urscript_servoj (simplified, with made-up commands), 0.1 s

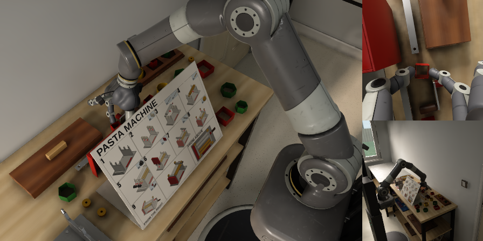R joints 7 39 6 97 7 46 -11, 671 45 51, 13 27 -96, 94 -33 3, 29, tips 0 -28 176, 30 118 163, 0 24 178, -30 121 160. Torso joints 753. Base. Camera 199 518 915, 27 -55 -79, -86 -50 5
servoj([0.1231, 0.6738, 0.0986, 1.6908, 0.1288, 0.8042, -0.1848])
rq_move(207)
set_thumb([0.000, -0.028, 0.176])
set_index([0.030, 0.118, 0.163])
set_middle([0.000, 0.024, 0.178])
set_ring([-0.030, 0.121, 0.160])
set_torso([0.753])
set_base([0.000, 0.000, 0.0000])

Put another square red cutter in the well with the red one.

servoj([0.1186, 0.6295, 0.0886, 1.6856, 0.1077, 0.8587, -0.1771])
rq_move(214)
set_thumb([0.000, -0.026, 0.175])
set_index([0.030, 0.120, 0.161])
set_middle([0.000, 0.021, 0.177])
set_ring([-0.030, 0.117, 0.163])
set_base([0.000, 0.000, -0.0006])
